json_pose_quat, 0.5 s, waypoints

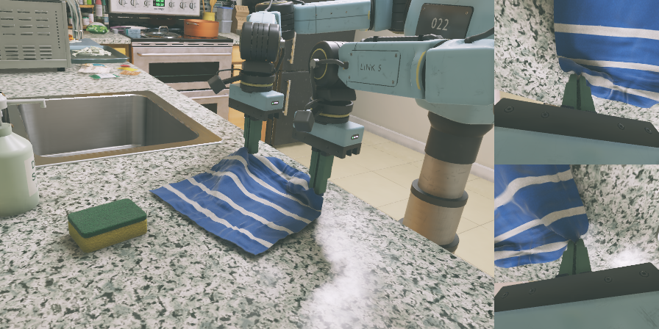R 448 -54 962, 0 0 -100, 41 -91 0, 2. L 373 113 953, 0 0 -100, 41 -91 0, 3. Camera 684 697 1255, -27 -88 -39, -96 26 8
{"right": {"position": [0.448, -0.054, 0.962], "rotation": [0.001, -0.978, -0.208, 0.001], "gripper": 0.002}, "left": {"position": [0.373, 0.113, 0.953], "rotation": [0.001, -0.978, -0.208, -0.002], "gripper": 0.003}}

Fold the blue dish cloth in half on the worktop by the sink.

{"right": {"position": [0.446, -0.055, 0.969], "rotation": [0.001, -0.978, -0.207, -0.001], "gripper": 0.005}, "left": {"position": [0.373, 0.114, 0.953], "gripper": 0.006}}
